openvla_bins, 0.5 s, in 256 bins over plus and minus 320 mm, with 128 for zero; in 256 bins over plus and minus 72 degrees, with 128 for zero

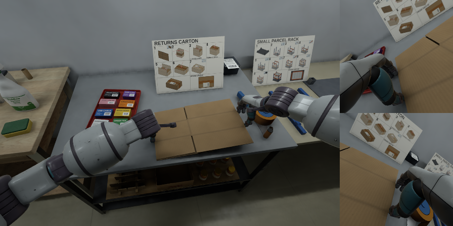R 363 19 825, 1 65 76, -5 -76 65, 63, tips 20 17 154, 29 101 154, 5 100 154. L -91 95 817, -1 66 75, 24 73 -64, 63, tips 21 -16 153, 30 -99 155, 6 -100 154. Base. Head -8 49. Camera 755, 0 -66 -75

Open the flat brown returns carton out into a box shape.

111 112 106 128 128 128 133 129 128 128 129 127 128 128 128 128 128 128 128 129 133 123 135 128 128 128 128 128 127 128 128 128 128 128 128 128 128
